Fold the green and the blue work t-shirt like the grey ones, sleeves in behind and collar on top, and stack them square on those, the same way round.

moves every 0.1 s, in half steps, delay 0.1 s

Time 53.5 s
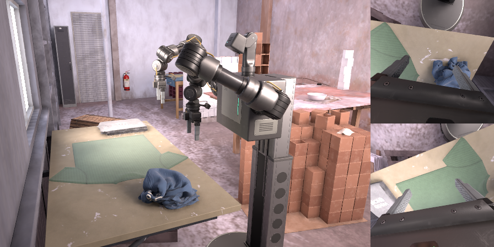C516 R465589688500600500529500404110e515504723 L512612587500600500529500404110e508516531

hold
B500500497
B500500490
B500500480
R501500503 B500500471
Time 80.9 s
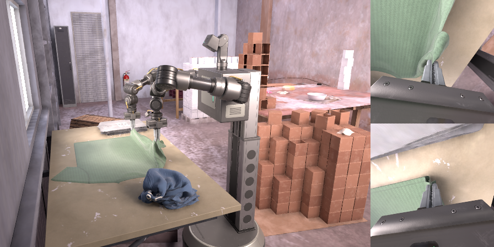C516 R407653746501600500592499539003e449559782 L459637640500600500588500547004e481539590

R483494494 L448492479500518500500
R484496492 L446496478500518500500
R482498492 L448500479500516500500
R482500492 L450504479499516502500
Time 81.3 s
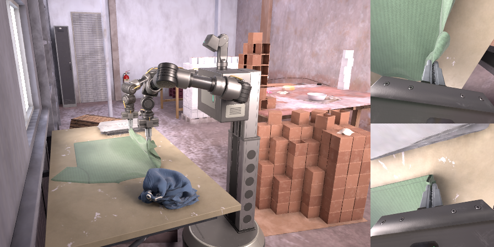C516 R403651745501600500592499539003e447559778 L448635635500600500593500536004e481538592

R484502492 L452506480499516502500
L470504488500510500500
R498500499
hold
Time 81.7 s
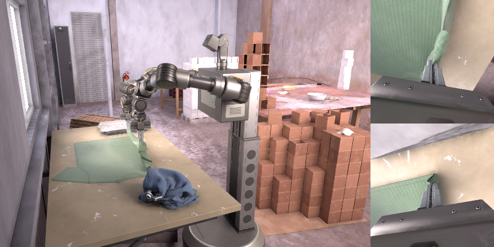C516 R401652744501600500592499539003e446559776 L439636632500600500596500527004e480539594

hold
hold
hold
hold
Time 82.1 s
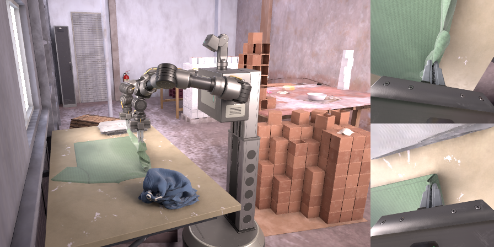C516 R401652744500600500592499539003e446559776 L440636632500600500596500527004e480539594

hold
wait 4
R494500498 L480504491500508500500
R489500494499500502500 L461508483500516500500
R485502493 L454516481502518501500
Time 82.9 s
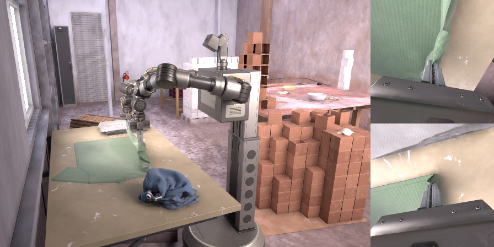C516 R400652743500600500592500539003e445559775 L437637631500600500597500523004e480540596

R485506493 L456522481502518501500
R485510493 L459526482500518500500
R487512496 L463526484500516500500
R489512496 L467530485499516502500e492540525
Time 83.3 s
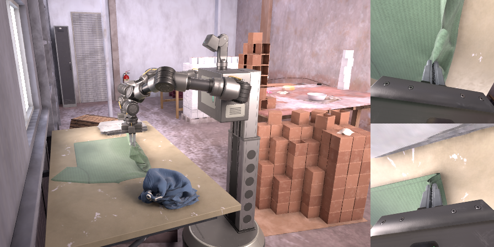C516 R397653742500600500592500539003e444560772 L427642627500600500599500510004e478546601

R491512497 L468534487499516502500e492550518
R491514495 L474538489500518500500e494552525
R493516496 L476540490500518500500e493548527
R495518496 L482542492499516502500e496548524
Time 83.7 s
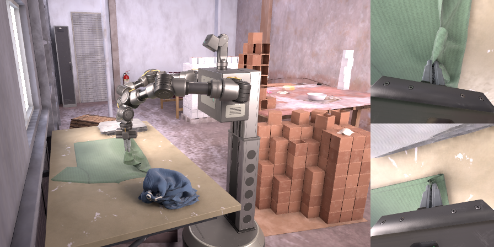C516 R394656741500600500592500539003e443562769 L421649624501600500600499498004e477557606

R496518499 L485542493499516502500e497550522
R496518499 L491542495500516500500
R498518499 L497544497500516500500
R498508499 L496524501499510502500
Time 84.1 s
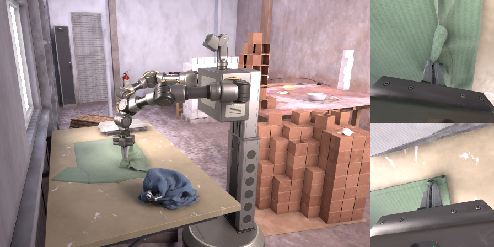C516 R393661741500600500592500539003e442565767 L418659623500600500599500486004e477567611

hold
hold
hold
R498502499500500500510 L499502497500500500510
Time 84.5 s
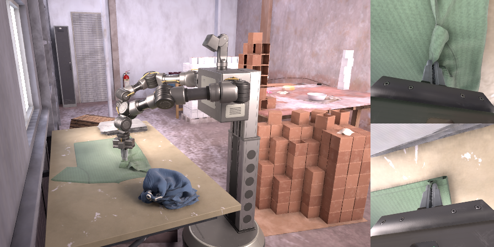C516 R393661741500600500592500539003e442565767 L418661623500600500599500483004e477567611

R496504499500500500522 L497504497501500498521
R491504495 L492504497
R485504493500500500517 L489502496500500500509
R478502491 L485500489
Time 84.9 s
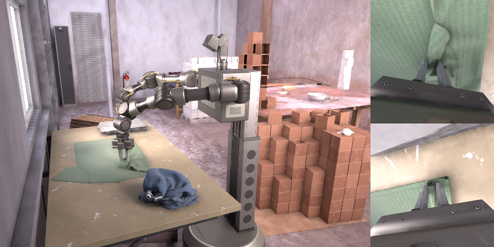C516 R392662740500600500592500539030e441566764 L417661622500600500599500483030e477570614

R471500486 L483498482
R461498483 L487498483e503522516
R456496481 Le501514509
R468496487 L499500497
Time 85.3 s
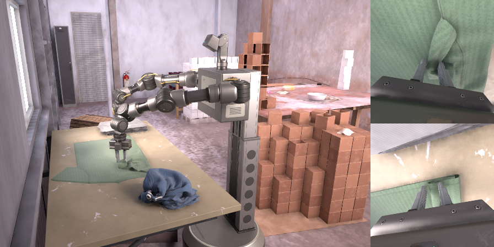C516 R385662737500600500592500539030e438568752 L414661619500600500599500483030e478574617

hold
L500498500
hold
hold
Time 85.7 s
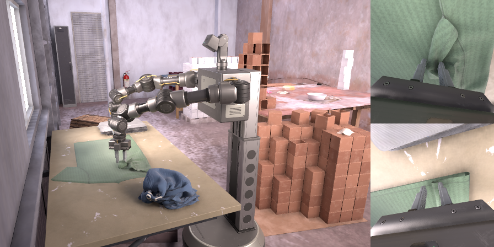C516 R382662736500600500592500539030e438569750 L414661619500600500599500483030e478574617

hold
hold
R501498498
R501498498 L501500498
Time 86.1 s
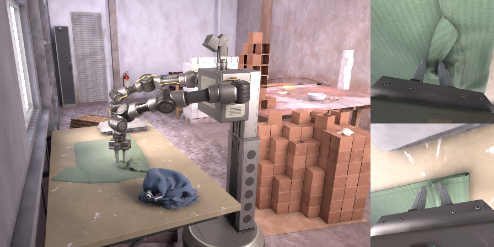C516 R382662736500600500592500539030e438569750 L414661619500600500599500483030e478574617

L501500498
hold
hold
R479502493 L503496484e497484478
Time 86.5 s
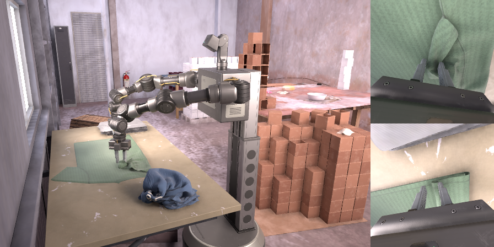C516 R382662736500600500592500539030e438569750 L414661619500600500599500483030e478574617

R459500484500500500503e491530398 L507492471500500500503e494468456
R466484481e495518418 L508484469
R484466486502500501505e497488470 L509476478502500501505
R494460498e497472497 L511466487
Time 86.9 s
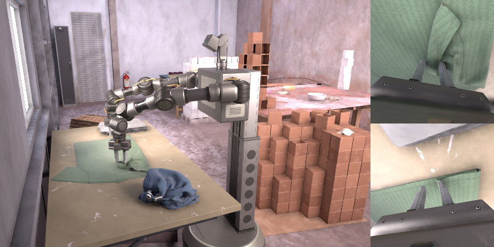C516 R375659732500600500592500539035e436571736 L415658613500600501599500483035e477567608

R500462500500502500500e499472504 L514462490
R509460490500512500500e499466523 L518462485498496499500
R520458479500522500500 L522460478501490498500
R524452472500526500500 L526454479501488498500
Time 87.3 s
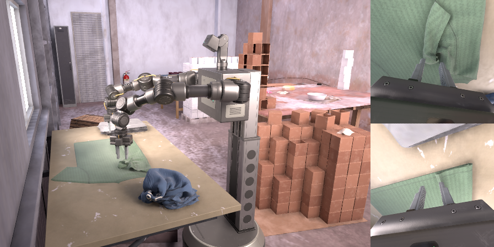C516 R377650730500600500595500530035e436563741 L419650610500600500599500487035e477557598

R527452475500528500503 L527452482500488500503
R526452477500528500500e504458533 L527452483500490500500
R525454477500528500503e506452521 L525454481500490500500
R525456475499526497500e506448513 L526456479500488500500
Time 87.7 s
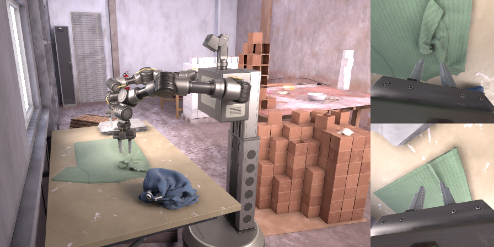C516 R383639725499600501600501510038e437554748 L424639606499600500600501495038e480547587

R528456473499526497500e508456515 L526456479501488498500
R525454475500528500500e507460511 L525454481501488498500
R524456478500526500500e506464506 L524458485500490500500
R516474489500516500500e504480506 L516474490500494500500
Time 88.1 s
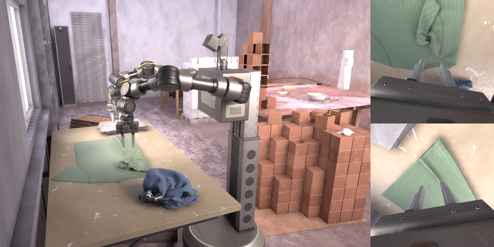C516 R388630720500600500599500490038e439545750 L430630602499600500600501504038e484539579

Re501494503
hold
L498502499
R500500500
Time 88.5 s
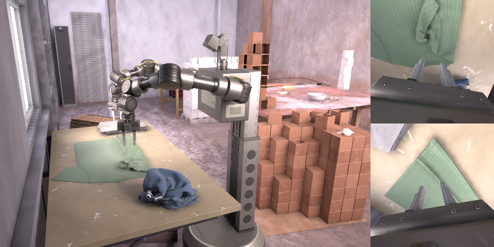C516 R389629719500600500599500487038e439544751 L430629601500600500600500505038e485538578

hold
hold
R502498501 L502498501
hold
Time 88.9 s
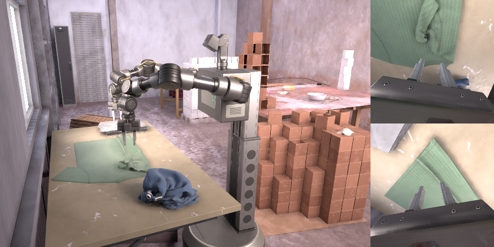C516 R389629719500600500599500487038e439544751 L431629601500600500600500505038e485538578

R500500500
hold
hold
B500500505
B500500517
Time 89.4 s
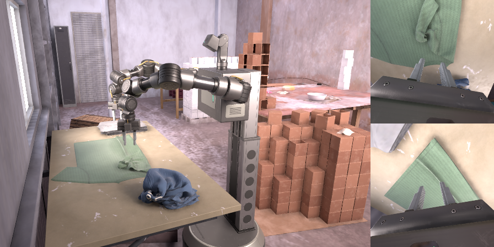C516 R389629719500600500599500487038e439544751 L431628601500600500600500505038e485538578

R501498498 L501500498 B500500535
R500498494 L502502494 B500500551
R501498490 L503502491 B500500560
B500500562
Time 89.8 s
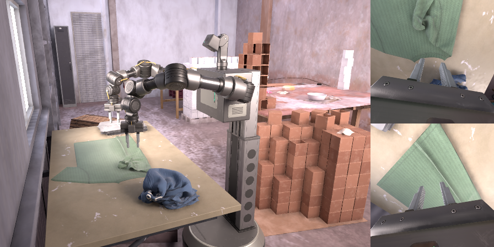C516 R385629698500600500600500499038e430544732 L441629586500600500599500516038e500538567

L502498501500498500500 B500500559
B500500547
B500500533
R498500506 B500500516
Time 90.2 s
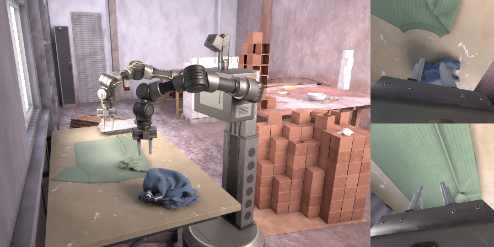C516 R385629667500600501599500515038e423544710 L458629565500600500594500533038e517538558

R498500506 L497500503500502500500
hold
hold
B501500499
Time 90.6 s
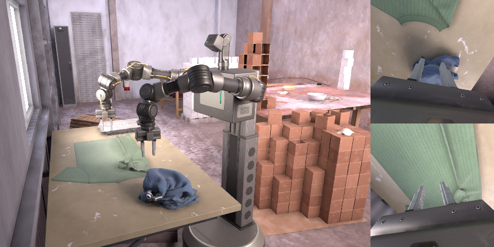C516 R384629665500600500599500517038e423544710 L459629564500600500594500534038e518538558

L501500498 B502500499
B502500500
B503500500
B504500500
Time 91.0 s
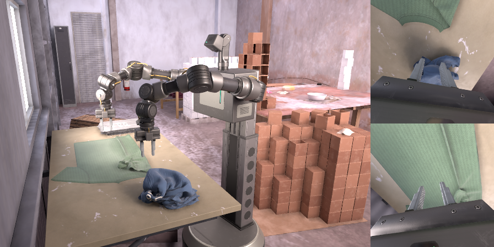C516 R384629664500600500599500517038e422544709 L458629564500600500594500534038e517538558

B505500500
R500500500 B505500500
B506500500
B507500500
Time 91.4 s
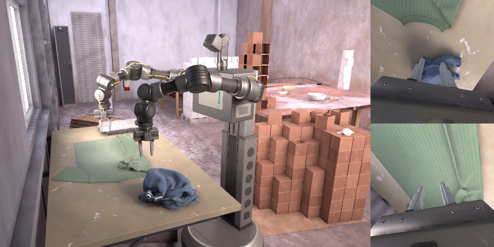C516 R382629663500600500599500517038e420544708 L456629563500600500594500534038e515538556

B508500500
B509500500
B509500500
B509500500
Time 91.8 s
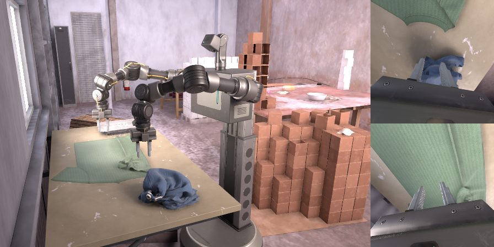C516 R379629661500600500599500517038e417544706 L453629561500600500594500534038e512538554

B510500500
B510500500
B510500500
B510500500
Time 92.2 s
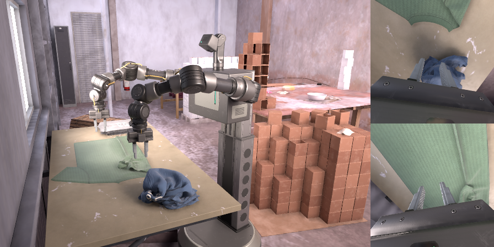C516 R376629659500600500599500517038e414544704 L450629558500600500594500534038e508538552

B511500500
B511500500
B511500500
B510500500
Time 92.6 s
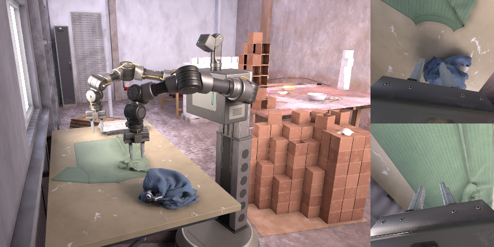C516 R372629656500600500599500517038e410544701 L446629555500600500594500534038e504538549

B510500500
B510500500
B510500500
B509500501
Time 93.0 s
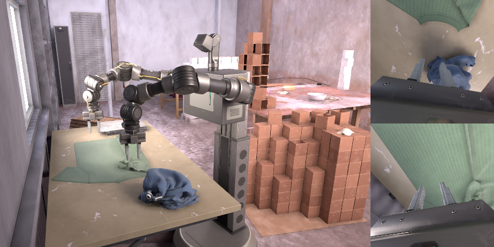C516 R368629654500600500599500517038e406544698 L442629553500600500594500534038e501538546

B508500501
B508500500
B507500500
B506500500
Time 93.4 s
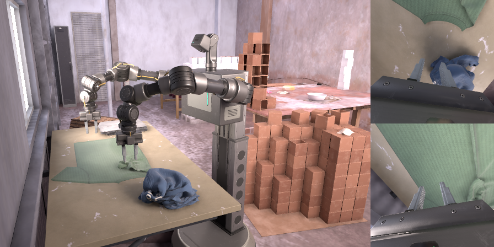C516 R365629651500600500599500517038e403544696 L440629551500600500594500534038e498538544

B506500500
B505500500
B504500500
B503500500
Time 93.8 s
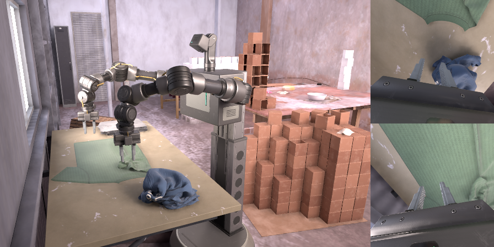C516 R363629650500600500599500517038e402544695 L438629549500600500594500534038e496538543

hold
B501500500
hold
hold
